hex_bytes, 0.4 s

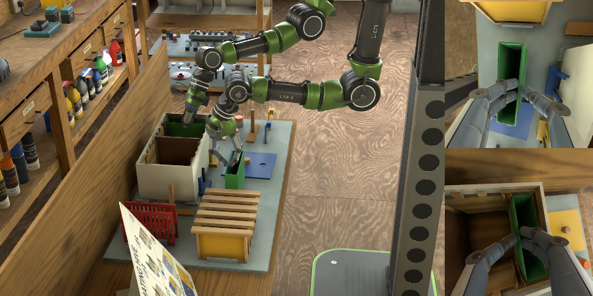R -156 953 1860, -30 91 29, 23 -22 95, 4, tips 0 -11 145, 12 10 147, -12 10 146. L -21 967 1625, 15 98 -10, -97 17 17, 1, tips 0 10 145, 12 -9 146, -12 -9 146. Base. Camera 1089, -2 49 87, 100 4 0

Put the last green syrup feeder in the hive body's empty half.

88985A6A4800800800D618007AA8008008547FF80085480083678A562800800800FFC8007587A08008757C98008757C9800800800
